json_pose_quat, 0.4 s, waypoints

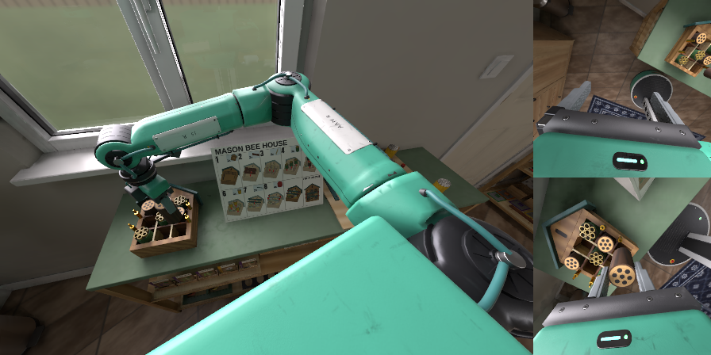R 514 86 222, -1 -1 -100, -87 -49 1, 45. L 492 507 442, 0 0 -100, 0 -100 0, 110. Base. Head -28 48. Camera 125 -35 656, 59 -32 -74, -48 -88 0
{"right": {"position": [0.514, 0.086, 0.222], "rotation": [0.004, 0.862, -0.506, -0.001], "gripper": 0.045}, "left": {"position": [0.492, 0.507, 0.442], "rotation": [0.000, 1.000, 0.000, -0.001], "gripper": 0.110}, "base": [0.000, 0.000, 0.000], "head": [-0.497, 0.835]}

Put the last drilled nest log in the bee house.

{"right": {"position": [0.526, 0.151, 0.167], "rotation": [0.000, 0.862, -0.506, 0.000], "gripper": 0.035}, "left": {"position": [0.491, 0.507, 0.442], "rotation": [0.000, 1.000, 0.000, 0.000]}}
